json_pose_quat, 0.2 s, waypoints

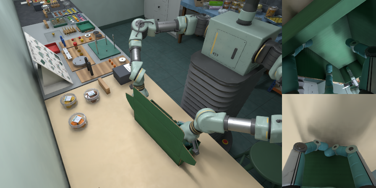R 529 -150 14, 3 18 -98, -87 48 6, 23, tips 0 -10 136, -5 0 128, -36 22 137. L 511 132 45, 14 -35 -93, 99 5 13, 87, tips 0 51 147, 44 -25 147, -45 -26 147. Base. Camera 898 381 805, -39 -58 -72, -81 58 -2
{"right": {"position": [0.529, -0.150, 0.014], "rotation": [0.057, -0.504, 0.859, 0.071], "gripper": 0.023, "thumb": [0.000, -0.010, 0.136], "index": [-0.005, 0.000, 0.128], "middle": [-0.036, 0.022, 0.137]}, "left": {"position": [0.511, 0.132, 0.045], "rotation": [0.176, 0.684, 0.704, -0.077], "gripper": 0.087, "thumb": [0.000, 0.051, 0.147], "index": [0.044, -0.025, 0.147], "middle": [-0.045, -0.026, 0.147]}, "base": [0.000, 0.000, 0.000]}

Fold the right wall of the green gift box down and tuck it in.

{"right": {"position": [0.530, -0.144, 0.021], "rotation": [0.057, -0.502, 0.860, 0.071], "gripper": 0.084, "thumb": [0.000, -0.053, 0.147], "index": [0.043, 0.025, 0.147], "middle": [-0.048, 0.028, 0.146]}, "left": {"position": [0.512, 0.117, 0.049], "rotation": [0.180, 0.687, 0.699, -0.081], "gripper": 0.073, "thumb": [0.000, 0.045, 0.147], "index": [0.038, -0.022, 0.146], "middle": [-0.038, -0.022, 0.146]}}
